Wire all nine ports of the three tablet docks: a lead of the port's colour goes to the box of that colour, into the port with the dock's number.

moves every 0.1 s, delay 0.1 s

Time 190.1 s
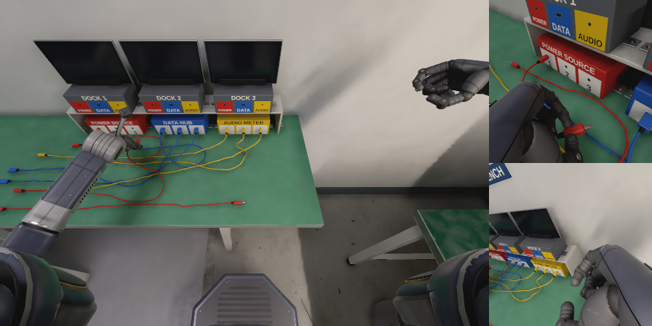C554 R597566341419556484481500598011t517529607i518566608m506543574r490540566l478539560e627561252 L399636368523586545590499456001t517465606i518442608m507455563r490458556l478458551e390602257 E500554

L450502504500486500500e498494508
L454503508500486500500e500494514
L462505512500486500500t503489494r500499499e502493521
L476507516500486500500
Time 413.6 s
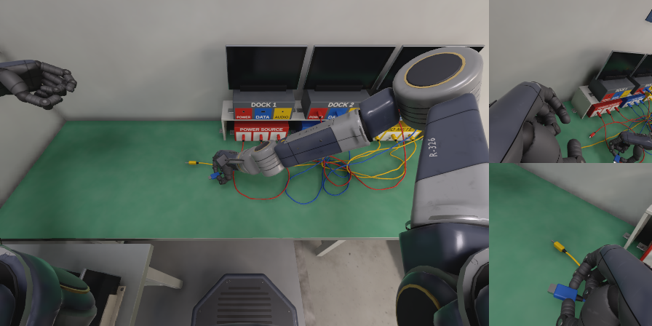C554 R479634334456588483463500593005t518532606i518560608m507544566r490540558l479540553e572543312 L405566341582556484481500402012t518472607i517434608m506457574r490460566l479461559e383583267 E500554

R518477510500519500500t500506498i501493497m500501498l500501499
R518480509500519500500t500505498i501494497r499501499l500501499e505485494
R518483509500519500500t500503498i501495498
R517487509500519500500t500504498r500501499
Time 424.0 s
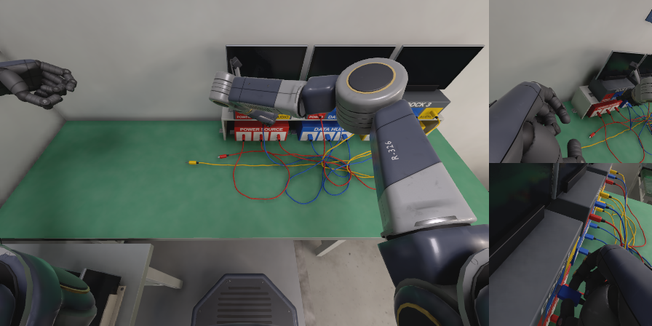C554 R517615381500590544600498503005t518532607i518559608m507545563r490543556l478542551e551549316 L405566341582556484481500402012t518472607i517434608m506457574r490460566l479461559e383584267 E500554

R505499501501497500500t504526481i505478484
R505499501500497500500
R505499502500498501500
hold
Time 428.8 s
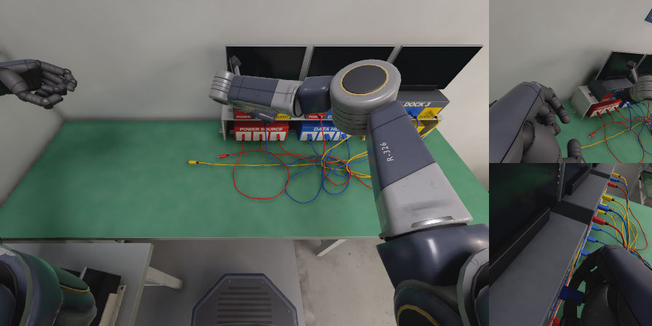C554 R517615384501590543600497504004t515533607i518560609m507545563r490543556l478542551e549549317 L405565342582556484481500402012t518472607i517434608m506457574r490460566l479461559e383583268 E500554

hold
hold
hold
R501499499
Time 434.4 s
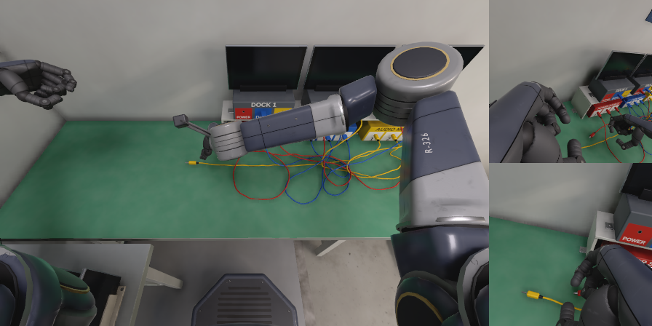C554 R470616346454589506514500599011t517528606i517566608m507543574r490540566l478539559e562543315 L405566341582556484481500402012t518472607i517434608m506457574r490460566l479461559e383584267 E500554

R492507498500497501500e493506501
Re497501500
R501499499
hold
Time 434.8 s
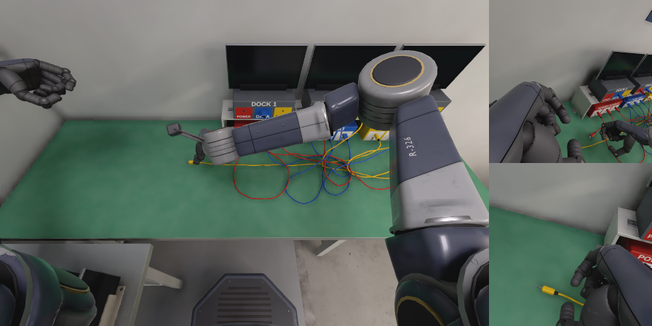C554 R464621345453588502505501600011t517528606i517566608m507543574r490540566l478539559e559546315 L405565341582556484481500402012t518472607i517434608m506457574r490460566l479461559e383583267 E500554

R501498499 L501499499
R501495499e500497501 L501495499e501494501
R501488499e500490501 L501487499e501487500
R501480499e500482500 L502480498e500480501
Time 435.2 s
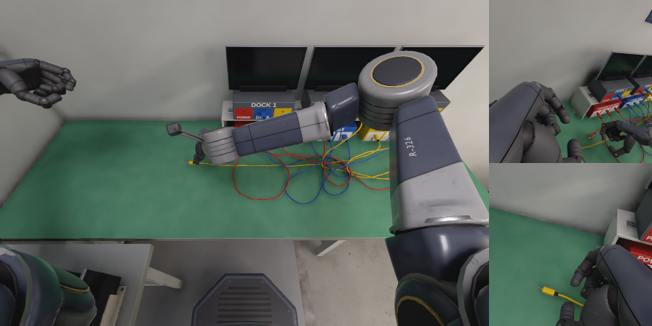C554 R464621345453588502505501600011t517528606i517566608m507543574r490540566l478539559e559547315 L405565341582556484481500402012t518472607i517434608m506457574r490460566l479461559e383584267 E500554

R501474499e500478500 L501475498e499477502
R501473499e500478500 L501474498e499476503
R501478499e500480500 L501478499e500479502
R501481499e499482500 L501480499e500480501
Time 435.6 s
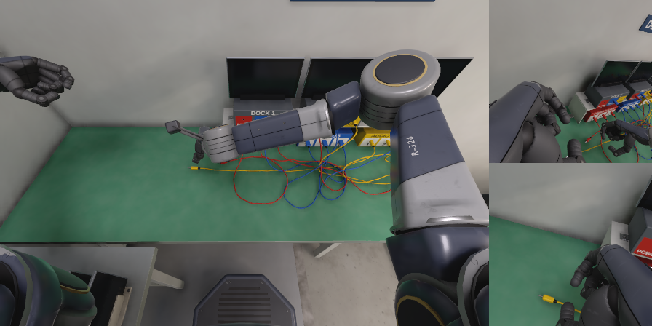C554 R464619345453588502505501600011t517528606i517566608m507543574r490540566l478539559e559547315 L405564341582556484481500402012t518472607i517434608m506457574r490460566l479461559e383584267 E500554

R501482499e499482500 L501481499e500481501
R501482499e499483500 L501481499e501482501
R501483498e499484501 L502483499e501482501
R501488499e498487501 L502488498e501486499
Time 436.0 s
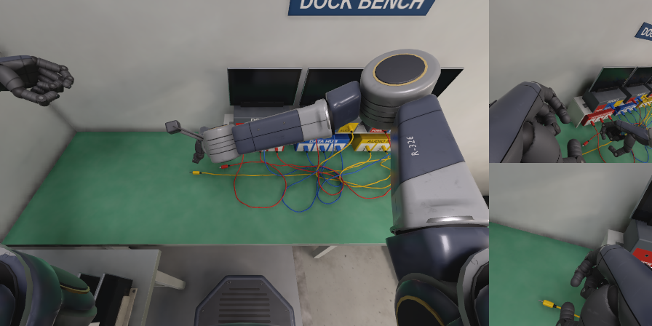C554 R464619345453588502505501600011t517528606i517566608m507543574r490540566l478539559e559545315 L405564341582556484481500402012t518472607i517434608m506457574r490460566l479461559e383582267 E500554

hold
hold
hold
hold
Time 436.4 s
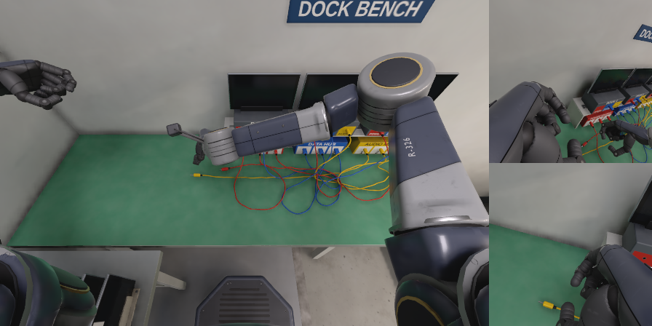C554 R464621345453588502505501600011t517528606i517566608m507543574r490540566l478539559e559546315 L405566341581556484481500402012t518472607i517434608m506457574r490460566l479461559e383584266 E500554

hold
R503508502501500500500i500499500
R504520507t501505498i501494497m500500499r500500499l501500499
R505531513500499500500t500503500i500497500m500500501r500500501l501500500e498521502
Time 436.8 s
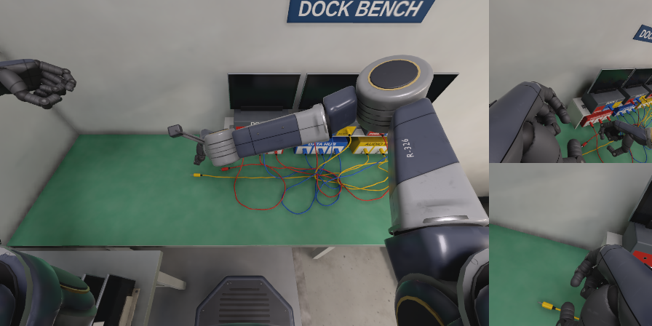C554 R464624346453588502505500600011t517528606i517565608m507543574r490540566l478539559e559547315 L405565341582556484481500402012t518472607i517434608m506457574r490460566l479461559e383583267 E500554

R504539516t501505498i501495498m500500499r500500499e496526502
R503545515501499500500t500500501i500501501m500500501r500500501l500500501e492531501 Le500499500
R501547513t501503499i501496498m500500499r500500499l500500499e490535499
R498545510t500498501i500502501m500500501r500500501l500500501e488535497
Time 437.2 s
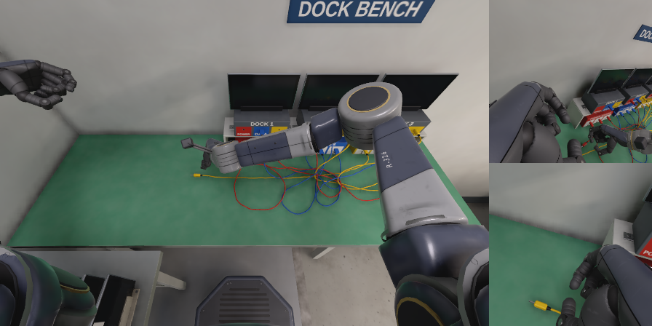C554 R465642353453588502504500600005t518533606i518561607m507543574r490540566l479539559e557559316 L405566341582556484481500402012t518472607i517434608m506457574r490460566l479461559e383583266 E500554

R496542507e484530496
R496532504l500500501
R497521502 L501499499
R499510500
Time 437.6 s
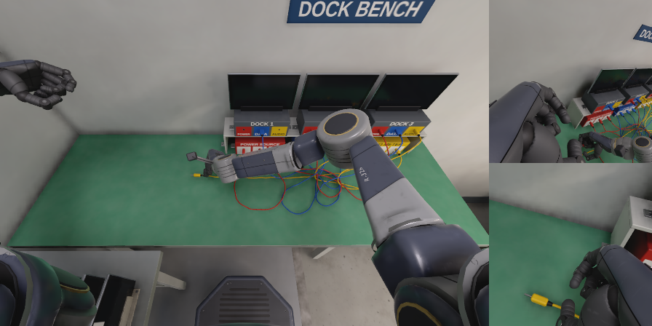C554 R463658356453588502504500600007t518531606i518563607m507543574r490540566l479539560e552572314 L405566341581556484481500402012t518472607i517434608m506457574r490460566l479461559e383583266 E500554

hold
hold
R501499499
hold
R497503500
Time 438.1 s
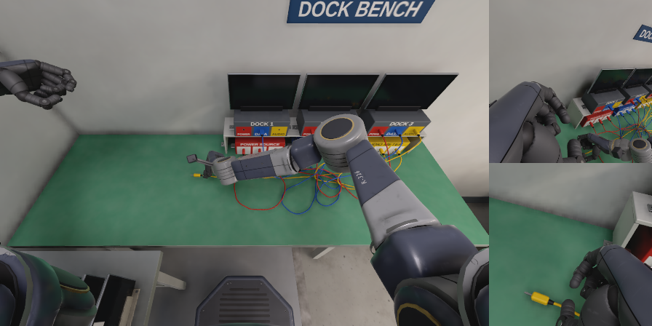C554 R463661356453588502504500600007t518531606i518563608m507543574r490540566l479539560e551574314 L405566341581556484481500402012t518472607i517434608m506457574r490460566l479461559e383583266 E500554

R490510500
R485517499
R482522499e473516492
R484520500e474514491
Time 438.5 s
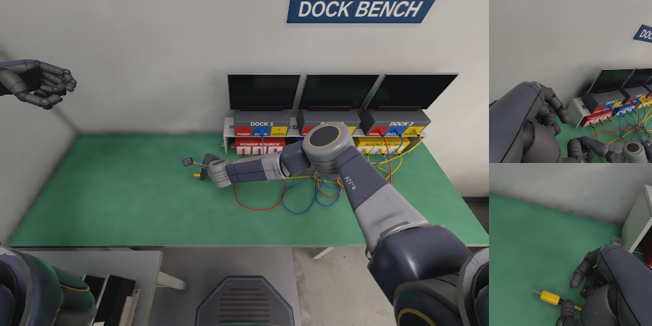C554 R458666357453588502504500600007t518531606i518563608m507543574r490540566l479539560e546578312 L405566341581556484481500402012t518472607i517434608m506457574r490460566l479461559e383583266 E500554

R490515500e482512492
R496509499
hold
hold
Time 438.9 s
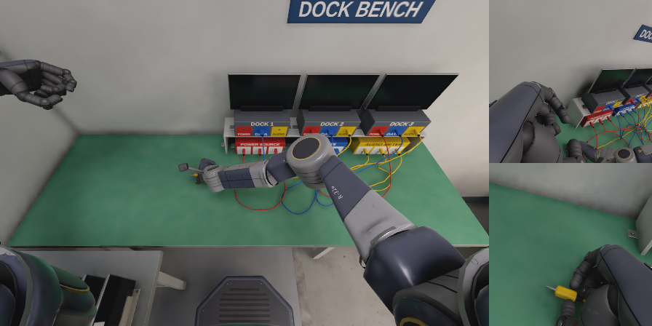C554 R454673357453588502504500600007t518531606i518563608m507543574r490540566l479539560e538583309 L405566341582556484481500402012t518472607i517434608m506457574r490460566l479461559e383583266 E500554

hold
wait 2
Rt500504500i500496500
Rt500505500i500495500
hold
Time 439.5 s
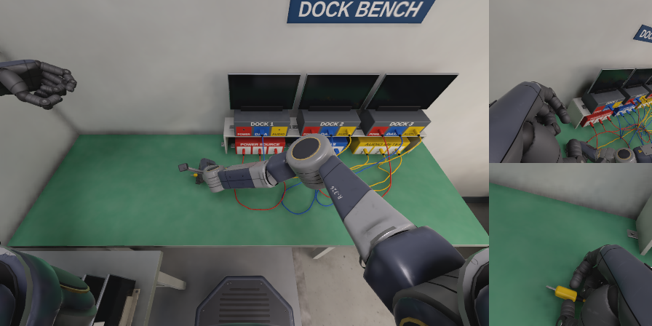C554 R454673357453588502504500600006t518532606i518562608m507543574r490540566l479539560e538583309 L405566341582556484481500402012t518472607i517434608m506457574r490460566l479461559e383583266 E500554

Ri501495500
Rt500500499i501498499r500500499
Rt500505496i501494496m500500497r500500497l500500498
Rt501510494i502490493l501500497
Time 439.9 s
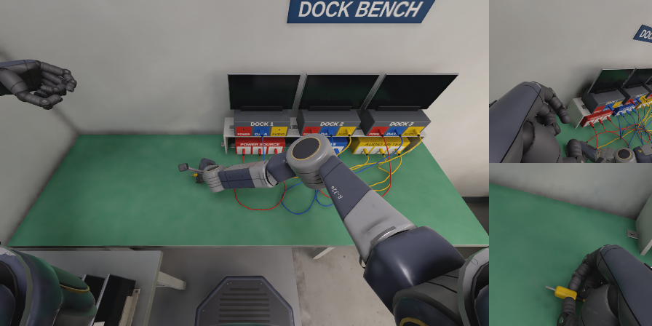C554 R454673357453588502504500600001t518534607i519558608m507543574r490540566l479539560e538583309 L405566341582556484481500402012t518472607i517434608m506457574r490460566l479461559e383583266 E500554

Rm500500497r500500497
Rt501512495i502489494m500500497r500500497l501501497
Ri501488494m500500497r500500497
Rm500500497r500500497l500500498
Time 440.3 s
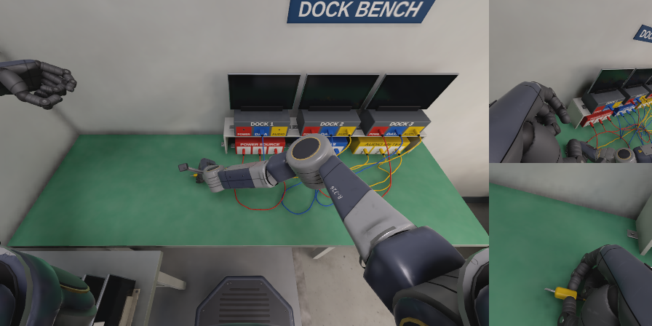C554 R454673357453588502504500600001t518535605i520558607m507543571r490540563l479539557e538583309 L405566341582556484481500402012t518472607i517434608m506457574r490460566l479461559e383583266 E500554

Rm500500497r500500497l500500498
hold
R501498499t502512494m500500497r500501497l500501498
R502488499
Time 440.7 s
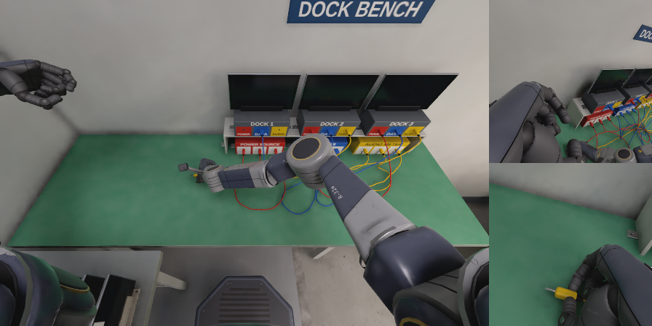C554 R454673357453588502504500600001t517535606i518558608m507543567r491540559l479540554e538583309 L405566341582556484481500402012t518472607i517434608m506457574r490460566l479461559e383583266 E500554

R504476499500501500500
R512467497500505500500m500501498r499501499l500501498e516478510
R523462494500509500500e523475511
R532461492500512500500e529475509
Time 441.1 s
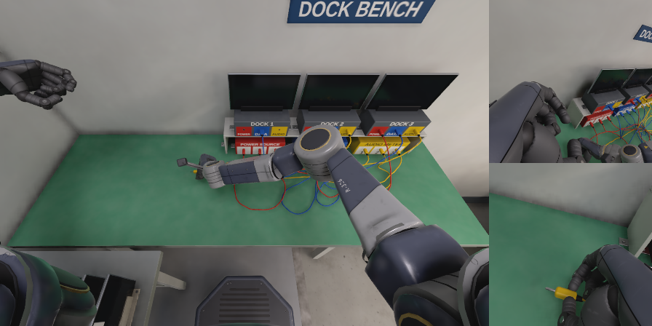C554 R456664357453588504507500600001t518535606i518558608m507544564r490541557l479541552e543578312 L405566341582556484481500402012t518472607i517434608m506457574r490460566l479461559e383583266 E500554

R538461491500515500500m500501499r500502499e531478506
R541464492500517500500e529479504
R542468493500518500500e526482502
R541474495500519500500e523486500
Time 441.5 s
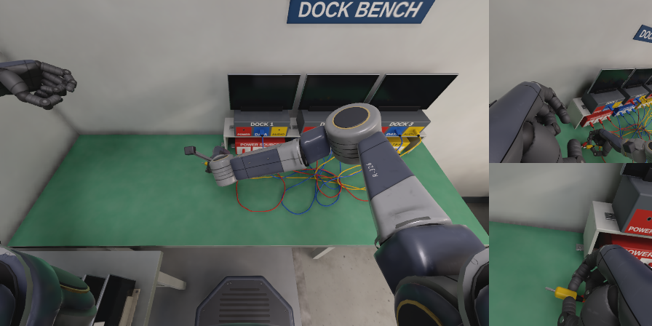C554 R469649354455588513525499597001t518535606i518558608m507545563r490542556l478542551e556568315 L405566341582556484481500402012t518472607i517434608m506457574r490460566l479461559e383584266 E500554

R540479498499519500500e520490499
R539485500499519500500e516492499
R539491502500520500500e513497498
R538492503500520500500e511499498
